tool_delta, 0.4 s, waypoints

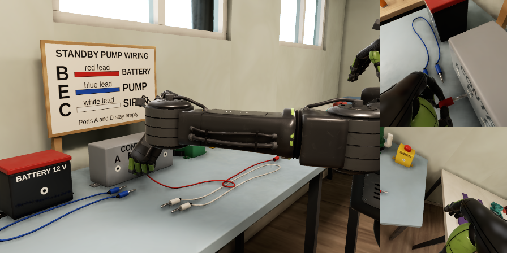R 614 48 1125, 0 100 0, -42 0 91, 96, tips 15 -12 123, 21 106 124, 4 106 125, -13 107 122, -28 104 102. L -139 313 904, -6 90 42, 58 -31 75, 2, tips 18 -34 106, 19 -58 108, 6 -44 66, -10 -42 59, -21 -40 53. Base. Camera 352, 0 19 98, 100 0 0

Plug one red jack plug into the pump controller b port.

R500500500500500500500 L509501503500500500498t500499499i501504498m500500500r500500500l500500499
